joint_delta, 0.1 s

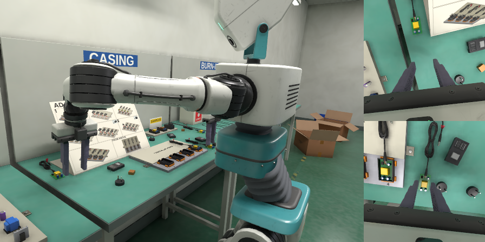R joints 105 68 -120 124 -95 73 55, 360 -296 835, 0 0 -100, 1 -100 0, 35. L joints 101 64 -111 93 -89 72 -156, 509 391 870, 14 -1 -99, -8 -100 0, 51. Torso joints 332. Base. Camera -201 782 1227, 56 -80 -23, -81 -58 5

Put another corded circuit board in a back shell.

R484496495496484485505500
